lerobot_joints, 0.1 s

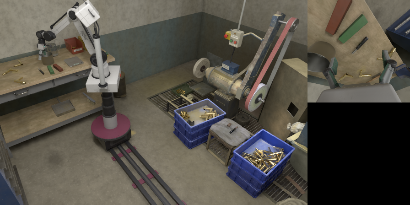R joints 18 23 125 8 81 -19, 655 -168 1068, 19 9 -98, -1 100 8, 126. Torso joints 363. Base. Camera -451 2126 2179, -2 -80 -60, -100 2 1
{"j1.pos": 18.2, "j2.pos": 22.6, "j3.pos": 125.4, "j4.pos": 8.2, "j5.pos": 81.1, "j6.pos": -19.0, "grip.pos": 100, "t1.pos": 363.1, "forward.pos": 0.0, "left.pos": 0.0, "turn_left.pos": 0.0}

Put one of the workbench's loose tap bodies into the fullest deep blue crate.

{"j1.pos": 17.2, "j2.pos": 25.4, "j3.pos": 124.8, "j4.pos": 5.0, "j5.pos": 79.8, "j6.pos": -30.2, "grip.pos": 100, "t1.pos": 363.1, "forward.pos": 0.0, "left.pos": 0.0, "turn_left.pos": 0.0}
